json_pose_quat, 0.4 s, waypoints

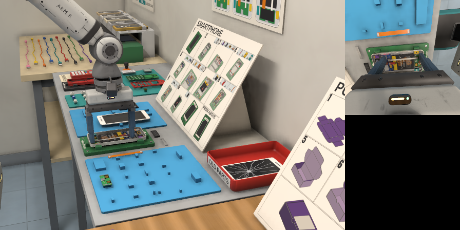R 462 14 34, 0 -5 -100, -100 -2 0, 92. Base. Camera 309 -1012 492, 27 89 -37, 96 -30 0
{"arm": {"position": [0.462, 0.014, 0.034], "rotation": [0.017, 0.713, -0.700, 0.019], "gripper": 0.092}, "base": [0.000, 0.000, 0.000]}

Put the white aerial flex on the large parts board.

{"arm": {"position": [0.463, 0.014, 0.033], "rotation": [0.016, 0.713, -0.700, 0.020], "gripper": 0.084}}
